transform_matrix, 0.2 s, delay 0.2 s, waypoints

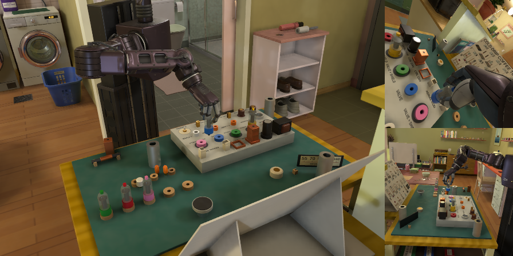R 482 -220 165, 0 -1 -100, 100 -7 0, 20, tips 12 22 104, 20 54 105, 5 56 105, -8 35 47, -18 35 43. Base. Camera 966 -993 640, -51 71 -49, 83 56 -4
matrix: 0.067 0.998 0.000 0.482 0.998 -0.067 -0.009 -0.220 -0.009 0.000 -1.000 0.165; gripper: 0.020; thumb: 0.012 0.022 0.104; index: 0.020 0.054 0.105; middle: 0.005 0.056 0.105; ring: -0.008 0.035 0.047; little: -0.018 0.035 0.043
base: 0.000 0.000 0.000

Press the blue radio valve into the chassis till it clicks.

matrix: 0.067 0.998 -0.001 0.483 0.998 -0.067 -0.005 -0.170 -0.005 -0.001 -1.000 0.157; gripper: 0.005; thumb: 0.013 0.033 0.101; index: 0.019 0.048 0.104; middle: 0.005 0.050 0.103; ring: -0.009 0.036 0.046
